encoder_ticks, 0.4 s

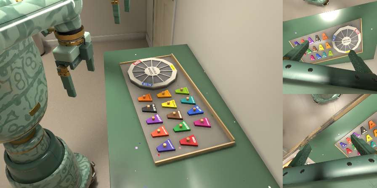R joints 126 17 -97 99 -96 106 -134, 411 -27 378, 0 0 -100, 0 100 0, 110. L joints -8 138 21 105 164 -95 54, 414 337 424, 0 0 -100, 0 100 0, 110. Torso joints 341. Base. Camera 700 -445 749, -20 72 -67, 97 25 -1
3479,2245,939,3178,954,3250,524,110,1962,3619,2284,3240,3913,965,2666,110,341,0,0,2048

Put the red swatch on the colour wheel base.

3479,2245,939,3178,955,3250,524,110,1962,3619,2284,3240,3914,965,2666,110,341,44,-19,2001
